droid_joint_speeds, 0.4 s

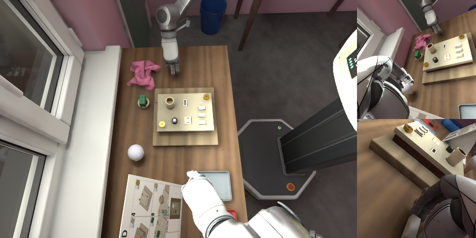R joints 70 54 -123 63 -5 47 54, 618 -313 29, 0 -1 -100, -6 100 -1, 35, tips 14 25 134, 25 76 135, 7 76 135, -11 46 60. L joints 117 82 -135 130 104 -16 -10, 532 268 288, 0 0 -100, -50 86 0, 74, tips 9 10 133, 16 -112 134, 6 -47 80, -11 -43 71. Torso joints 799. Base. Camera 578 290 871, 2 -37 -93, -100 0 -3

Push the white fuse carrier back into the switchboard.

[0.00, 0.00, 0.00, -0.01, 0.00, 0.01, 0.00, 0.81, 0.000, 0.000, -0.004, 0.001, 0.000, 0.002, 0.000, 0.000, 0.000, 0.000, 0.003, 0.000, 0.00, 0.00, 0.00, 0.00, 0.00, 0.00, 0.00, 0.29, 0.000, 0.000, 0.000, 0.000, 0.000, 0.000, 0.000, 0.000, 0.000, 0.000, 0.000, 0.000, 0.000, 0.000, 0.000, 0.000]
